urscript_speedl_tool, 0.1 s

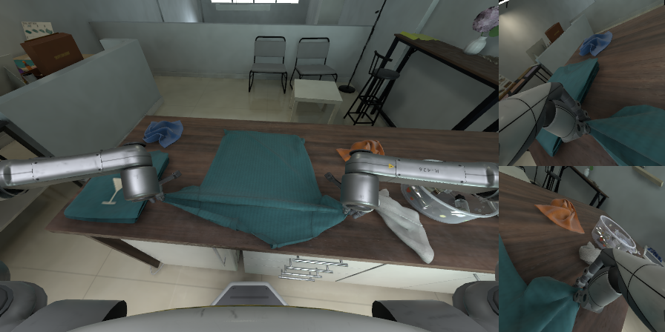R 354 546 271, -1 100 1, 92 0 39, 0, tips 16 37 134, 26 51 135, 5 50 135, -11 51 132. L -336 545 326, 0 100 1, 72 1 -69, 0, tips 17 -40 135, 26 -54 136, 7 -52 135, -11 -51 131. Base. Head 0 49. Camera 1444, 0 75 66, 100 0 0

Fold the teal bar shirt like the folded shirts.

speedl(in_tool([-0.005, -0.002, -0.002, 0.00, 0.00, 0.00]), a=5) # right
rq_move(254) # right
set_thumb([0.000, 0.000, 0.000]) # right
set_index([0.000, 0.000, 0.000]) # right
set_middle([0.000, 0.000, 0.000]) # right
set_ring([0.000, 0.000, 0.000]) # right
speedl(in_tool([0.000, 0.000, 0.000, 0.00, 0.00, 0.00]), a=5) # left
rq_move(255) # left
set_thumb([0.000, 0.000, 0.000]) # left
set_index([0.000, 0.000, 0.000]) # left
set_middle([0.000, 0.000, 0.000]) # left
set_ring([0.000, 0.000, 0.000]) # left
set_base([0.000, 0.000, 0.00])
set_head([0.00, 0.00])
